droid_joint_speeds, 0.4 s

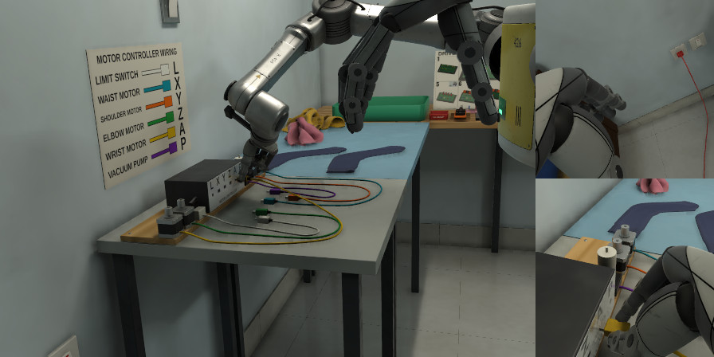R joints 98 39 -112 81 -105 88 -2, 690 -233 60, 48 -11 -87, -24 -97 -1, 3, tips 16 36 134, 17 61 135, 7 48 68, -11 46 60. L joints -20 77 64 128 93 -98 23, 370 564 320, 0 0 -100, -100 0 0, 104, tips 9 10 133, 25 -112 135, 7 -113 135, -11 -113 131. Torso joints 606. Base. Camera 444 1111 403, 13 -96 -25, -99 -12 -6

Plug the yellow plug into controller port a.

[-0.02, -0.02, 0.00, -0.09, -0.01, -0.02, -0.06, 1.00, 0.003, 0.016, -0.010, 0.005, -0.018, -0.015, 0.000, 0.000, 0.000, 0.000, 0.000, 0.000, 0.00, 0.01, -0.01, 0.00, 0.00, 0.00, 0.00, 0.00, 0.000, 0.000, 0.000, 0.000, 0.000, 0.000, 0.000, 0.000, 0.000, 0.000, 0.000, 0.000, 0.000, 0.000, 0.000, 0.000]
